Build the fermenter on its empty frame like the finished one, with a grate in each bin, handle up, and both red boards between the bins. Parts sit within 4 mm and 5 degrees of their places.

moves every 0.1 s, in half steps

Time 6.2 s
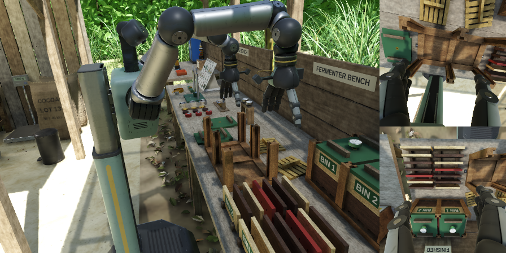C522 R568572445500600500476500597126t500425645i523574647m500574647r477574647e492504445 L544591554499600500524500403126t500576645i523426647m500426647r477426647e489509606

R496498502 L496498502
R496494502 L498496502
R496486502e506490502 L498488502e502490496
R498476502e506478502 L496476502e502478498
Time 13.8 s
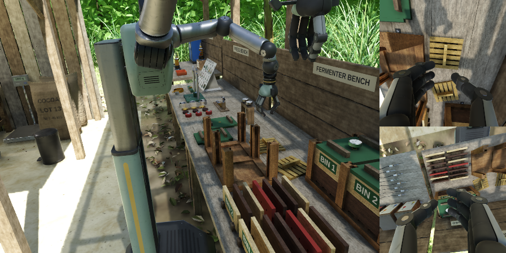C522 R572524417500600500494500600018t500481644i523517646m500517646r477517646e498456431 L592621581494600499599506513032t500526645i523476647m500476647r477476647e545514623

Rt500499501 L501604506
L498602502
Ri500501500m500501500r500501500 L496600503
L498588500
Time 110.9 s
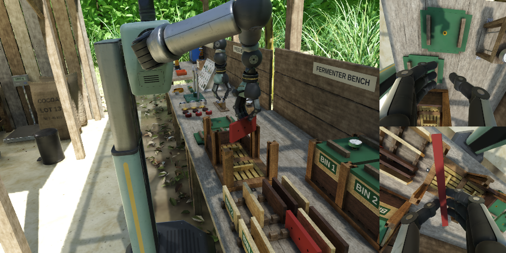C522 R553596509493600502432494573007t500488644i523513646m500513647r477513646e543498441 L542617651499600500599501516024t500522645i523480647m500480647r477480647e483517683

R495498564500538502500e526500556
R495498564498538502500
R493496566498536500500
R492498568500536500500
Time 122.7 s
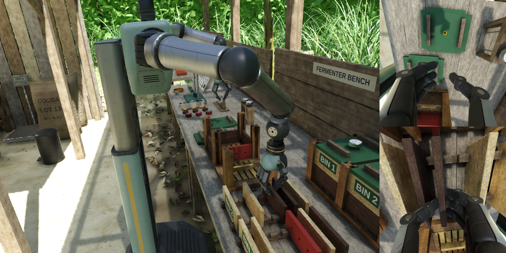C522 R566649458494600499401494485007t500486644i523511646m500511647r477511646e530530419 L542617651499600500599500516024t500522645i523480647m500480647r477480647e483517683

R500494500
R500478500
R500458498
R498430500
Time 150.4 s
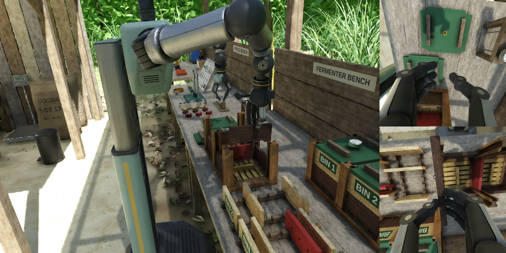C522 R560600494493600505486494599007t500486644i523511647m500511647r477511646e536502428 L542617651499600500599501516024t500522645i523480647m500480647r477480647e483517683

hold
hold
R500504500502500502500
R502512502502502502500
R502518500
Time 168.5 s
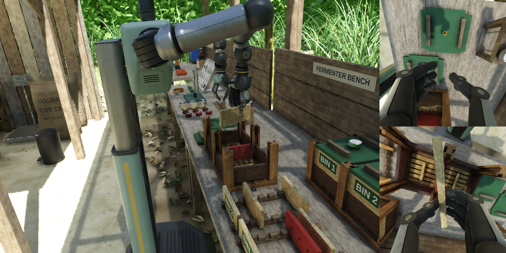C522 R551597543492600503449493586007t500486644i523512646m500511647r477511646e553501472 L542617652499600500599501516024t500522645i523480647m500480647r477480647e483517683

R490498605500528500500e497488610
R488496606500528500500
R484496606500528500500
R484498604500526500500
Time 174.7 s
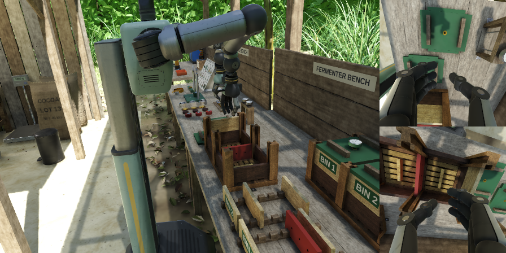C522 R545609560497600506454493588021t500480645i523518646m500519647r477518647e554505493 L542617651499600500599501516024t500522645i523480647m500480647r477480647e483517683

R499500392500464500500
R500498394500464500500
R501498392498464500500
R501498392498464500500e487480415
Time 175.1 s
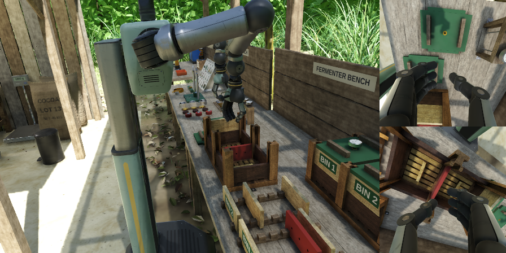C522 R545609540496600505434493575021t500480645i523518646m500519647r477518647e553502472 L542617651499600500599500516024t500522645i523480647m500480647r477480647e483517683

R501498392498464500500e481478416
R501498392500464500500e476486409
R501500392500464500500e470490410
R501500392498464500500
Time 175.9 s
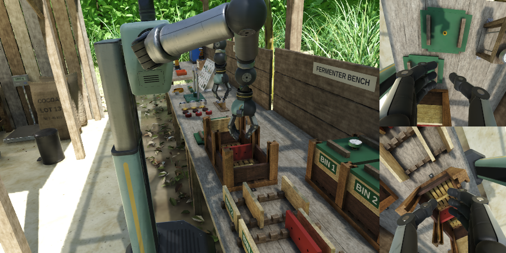C522 R546609491494600502404494527021t500480645i523518646m500519647r477518647e536500430 L542617652499600500599501516024t500522645i523480647m500480647r477480647e483517683

R502504394498464500500
R500512398500464500500
R500530411500468498500e442536439
R500552419498474498500e455550453
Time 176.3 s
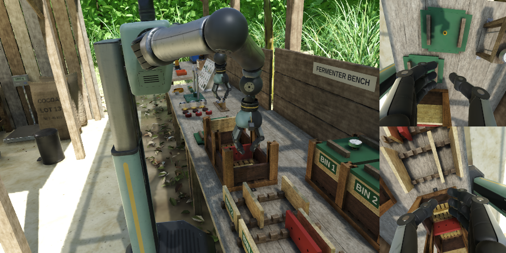C522 R546614470494600501400494502021t500480645i523518646m500519647r477518647e522508412 L542617651500600500599500516024t500522645i523480647m500480647r477480647e483517683

R500574433498480500500e470556467
R502586443500484500500e475566476
R500586453500486498500e481560485 Le504496499
R497578460500486498500e489544494
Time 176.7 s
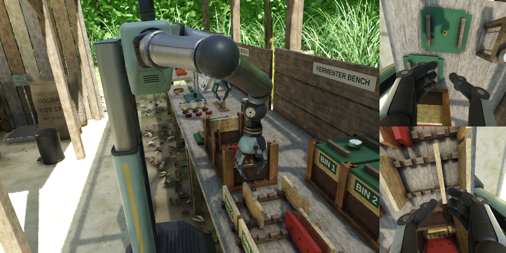C522 R546633457494600499401494490021t500480645i523518646m500519647r477518647e516521407 L542617651500600500599500516024t500522645i523480647m500480647r477480647e483517683

R497556474500488498500e498528500
R500538486500492498500e500524502
R499518496e498520500
R498506498
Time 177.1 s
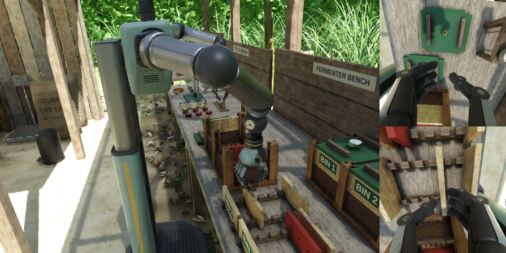C522 R547640454495600499401495485021t500480645i523518646m500519647r477518647e515526406 L542617651499600500599500516024t500522645i523480647m500480647r477480647e483517683

hold
R498500500
hold
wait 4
R498498502
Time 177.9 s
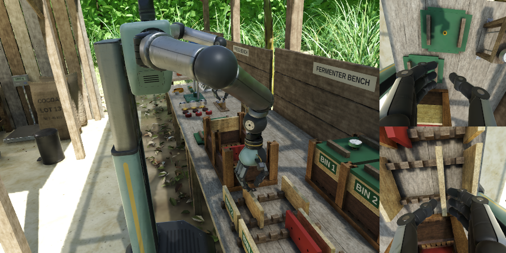C522 R546640455495600499401495486021t500480645i523518646m500519647r477518647e514527406 L542617651499600500599500516024t500522645i523480647m500480647r477480647e483517683

hold
hold
hold
R498510500
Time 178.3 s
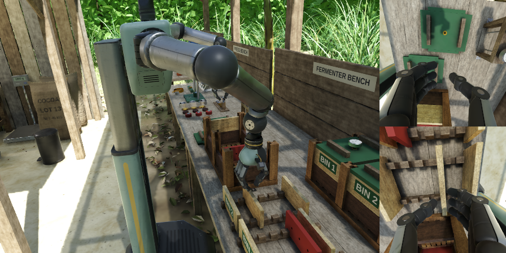C522 R547640455495600499401495486021t500480645i523518646m500519647r477518647e515527407 L542617651499600500599501516024t500522645i523480647m500480647r477480647e483517683

R496522501502498500500
R496528501
R496526501
R496522501
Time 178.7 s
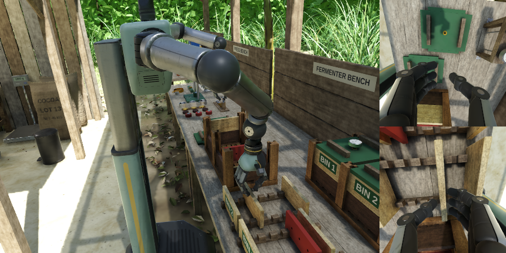C522 R546646455495600500401495485021t500480645i523518646m500519647r477518647e516529407 L542617651499600500599501516024t500522645i523480647m500480647r477480647e483517683

R498518500t500502500i500499500m500498500r500498500
R498512500t500505500i500496500m500495500r500495500
R498506500t500505500
Rt500505500i500496500m500494500r500495500
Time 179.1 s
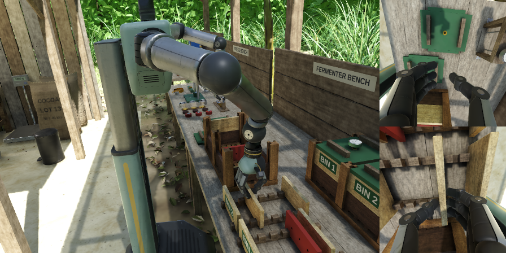C522 R546649455495600500401495485013t500484645i523515646m500515647r477515647e517531408 L542617651499600500599501516024t500522645i523480647m500480647r477480647e483517683

R498500498t500505500i500496500m500494500r500495500
Rt500501500i500496500m500494500r500494500
Ri500495500m500500499r500500499
Rt500513494i500495498m500493497r500494497
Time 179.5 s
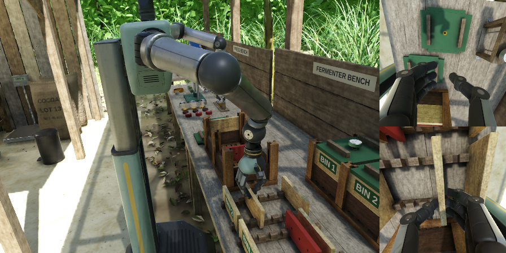C522 R546649455495600500401495485011t500483646i523512647m500512647r477512647e517531408 L542617651500600500599500516024t500522645i523480647m500480647r477480647e483517683

Rt500525488i500491496m500488495r500489495
Rt500533480i500486493m500483492r500483493
Rt500531482i500485493m500483492
Ri500484493m500482492
Rr500483492
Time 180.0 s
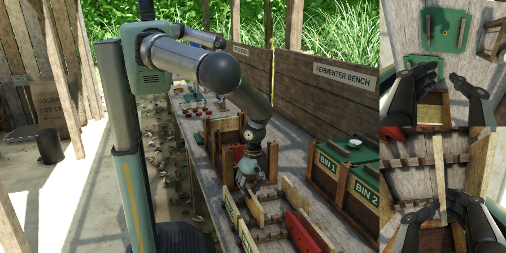C522 R546649455495600500401495485007t500487644i523512646m500512647r477512646e517531408 L542617651499600500599501516024t500522645i523480647m500480647r477480647e483517683

R498494500
R498478500
R500458500
R500430502
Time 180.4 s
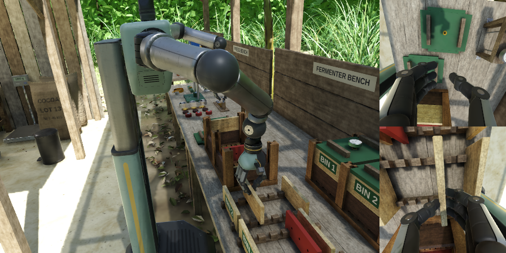C522 R546643455495600500401495485007t500487644i523512646m500512647r477512646e515529407 L542617651499600500599501516024t500522645i523480647m500480647r477480647e483517683

R499406504
R499394508
R502392514e491458495 Le504498499
R503390520
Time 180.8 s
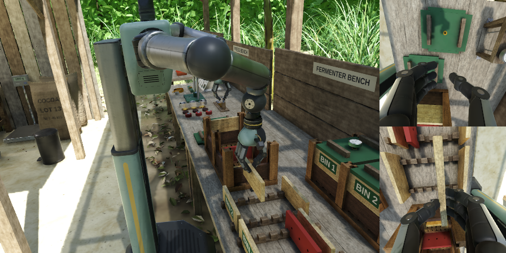C522 R547620458496600500401496485007t500487644i523512646m500512647r477512646e511521404 L542617651499600500599500516024t500522645i523480647m500480647r477480647e483517683

R503390526e510450508
R504396536e522434519
R506408548e534422531
R508432568498500500500e553426549
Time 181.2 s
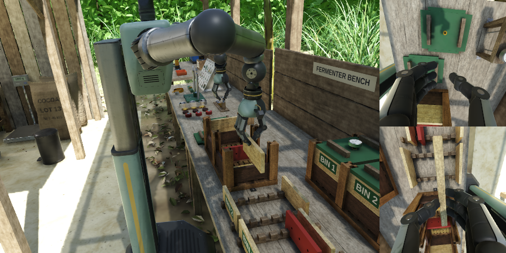C522 R548601465496600500401496485007t500487644i523512646m500512647r477512646e514508407 L542617651499600500599501516024t500522645i523480647m500480647r477480647e483517683

R512460589496500501500e577444570
R514482603e586458586
R515494609498500500500e582452597
R515496609e575462604
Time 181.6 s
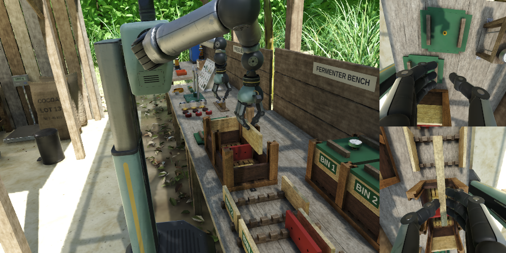C522 R552595490495600497401495485007t500487644i523512646m500512647r477512646e531496425 L542617651499600500599501516024t500522645i523480647m500480647r477480647e483517683

R515496609e568478606
R513498607500500500500e559492605
R513498607498500498500e552494609
R515496607e544500608
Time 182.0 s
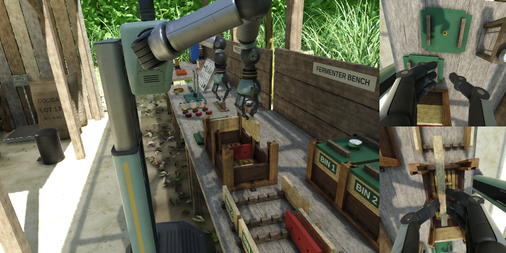C522 R555595514495600496401495485007t500487644i523512646m500512647r477512646e545493448 L542617651499600500599500516024t500522645i523480647m500480647r477480647e483517683

R515496607e534502610
R515498607500500500500
R513498605498500498500
R513496605
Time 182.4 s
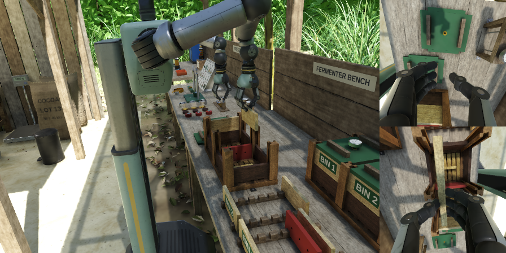C522 R559595538495600494401495485007t500487644i523512646m500512647r477512646e551493472 L542617651499600500599501516024t500522645i523480647m500480647r477480647e483517683

R515496607t500529483i500483492r500483493
R515496607500500498500
R515498605498500498500e486508616
R514502599e479512613
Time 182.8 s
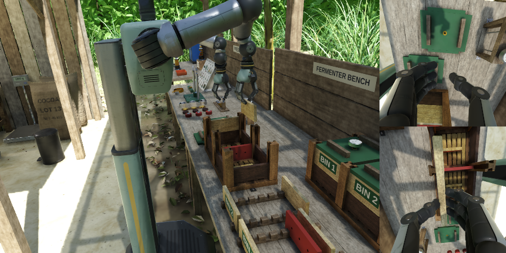C522 R563595561495600493401494485007t500487644i523512646m500512647r477512646e550495497 L542617652499600500599500516024t500522645i523480647m500480647r477480647e483517683

R511506587e477518600
R506514558
R503520526500500498500
R501516506
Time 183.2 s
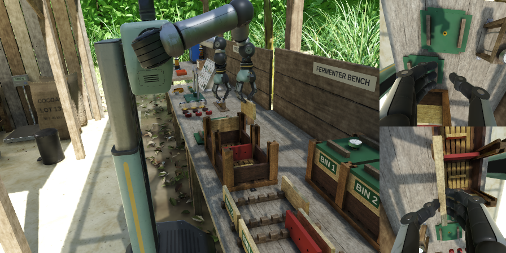C522 R565599573496600492401494485007t500487644i523512646m500512647r477512646e547499512 L542617652499600500599501516024t500522645i523480647m500480647r477480647e483517683

R500506500
hold
hold
hold
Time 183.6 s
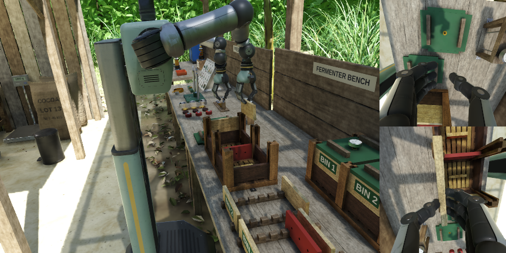C522 R565599573496600492401495485007t500487644i523512646m500512647r477512646e547500513 L542617651499600500599500516024t500522645i523480647m500480647r477480647e483517683

hold
hold
R497498494
hold
hold
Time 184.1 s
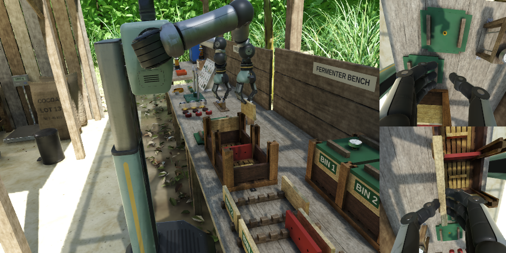C522 R565599573496600492401495485007t500487644i523512646m500512647r477512646e547500512 L542617651499600500599501516024t500522645i523480647m500480647r477480647e483517683

R497496496
hold
R497498496
R498508500500498502500
R498516502501498506500
R498518500
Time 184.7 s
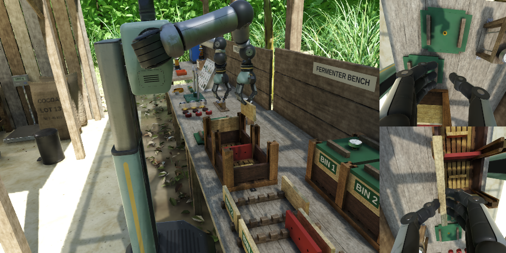C522 R565601573494600492401493484007t500487644i523512646m500512647r477512646e547501513 L542617651499600500599500516024t500522645i523480647m500480647r477480647e483517683

R496520501
R495522505
R495522507502500500500
R496522501504500499500
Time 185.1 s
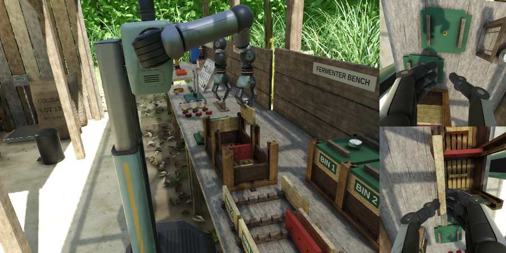C522 R565606574493599493402492484007t500487644i523512646m500512647r477512646e547505515 L542617651499600500599501516024t500522645i523480647m500480647r477480647e483517683

R497522494508500501500
R498530490511500502500
R498540490511500502500
R497550494
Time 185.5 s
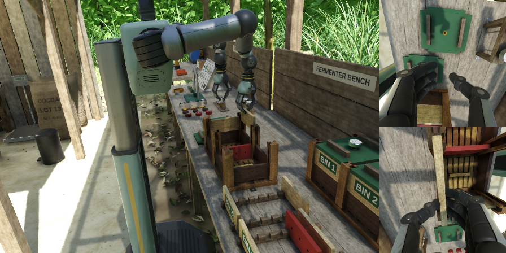C522 R565613573492600499402492484007t500487644i523512646m500512647r477512647e550510509 L542617651499600500599500516024t500522645i523480647m500480647r477480647e483517683

R497556496
R496548499
R496536499
R498524498
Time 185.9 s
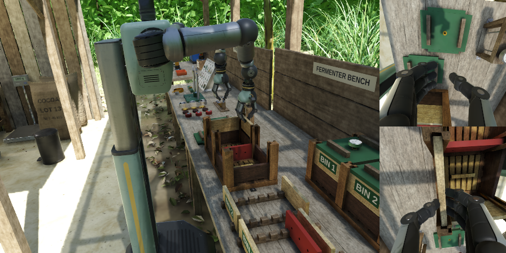C522 R565623573492600499402492484007t500487644i523512646m500512647r477512647e550517510 L542617652499600500599501516024t500522645i523480647m500480647r477480647e483517683

R496516499
R496506499
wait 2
Rt500515493i500491496m500491496r500491496
Rt500501500i500499500m500499500r500499500
Rt500499500i500501500m500501500r500501500
R498498498
